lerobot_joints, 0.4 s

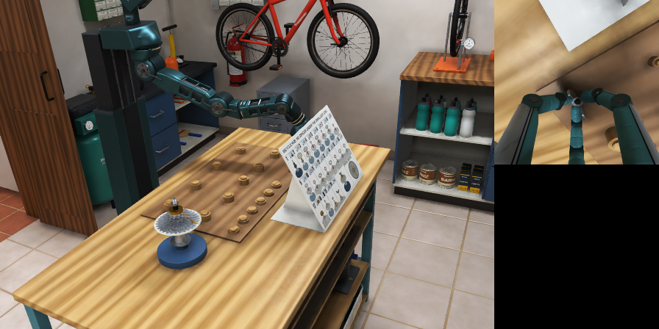R joints -5 59 42 15 -63 157, 716 79 21, 0 0 -100, -90 -43 0, 14, tips 0 -14 149, 15 8 148, -13 8 148. Torso joints 590. Base. Camera 1261 -1551 849, -40 80 -45, 91 41 -7
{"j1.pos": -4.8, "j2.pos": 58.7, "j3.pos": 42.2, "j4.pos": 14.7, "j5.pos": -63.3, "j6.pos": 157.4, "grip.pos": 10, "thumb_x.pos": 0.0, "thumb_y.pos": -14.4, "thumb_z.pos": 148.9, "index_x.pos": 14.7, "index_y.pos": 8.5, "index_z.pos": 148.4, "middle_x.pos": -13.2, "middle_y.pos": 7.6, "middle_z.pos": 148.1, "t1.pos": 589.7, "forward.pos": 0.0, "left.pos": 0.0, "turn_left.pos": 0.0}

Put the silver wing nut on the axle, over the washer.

{"j1.pos": -4.7, "j2.pos": 58.8, "j3.pos": 41.3, "j4.pos": 14.2, "j5.pos": -62.7, "j6.pos": 158.1, "grip.pos": 28, "thumb_x.pos": 0.0, "thumb_y.pos": -29.4, "thumb_z.pos": 154.3, "index_x.pos": 23.8, "index_y.pos": 14.1, "index_z.pos": 154.1, "middle_x.pos": -25.8, "middle_y.pos": 14.5, "middle_z.pos": 154.3, "t1.pos": 589.6, "forward.pos": 0.0, "left.pos": 0.0, "turn_left.pos": 0.0}
